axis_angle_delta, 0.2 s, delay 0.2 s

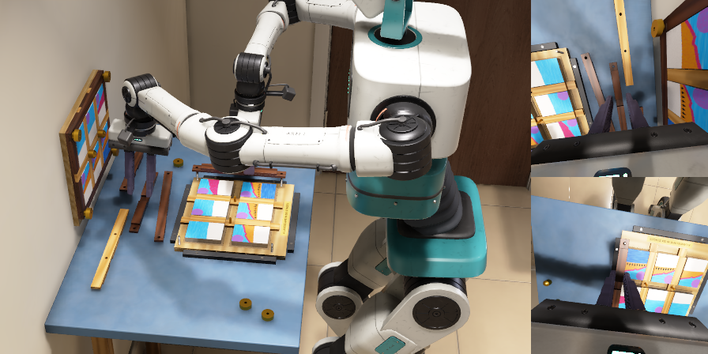R 358 -115 65, 0 0 -100, -1 100 0, 19. L 592 -6 58, 8 0 -100, 100 0 8, 31. Base. Camera 174 1424 1207, 8 -79 -60, -99 -11 1

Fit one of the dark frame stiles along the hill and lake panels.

right position: 0.1 0.1 -0.3; gripper: 0.9
left position: 0.0 0.0 -0.8; rotation: -0.05 -0.44 -0.90 0.2
base: 0.0 0.0 0.0
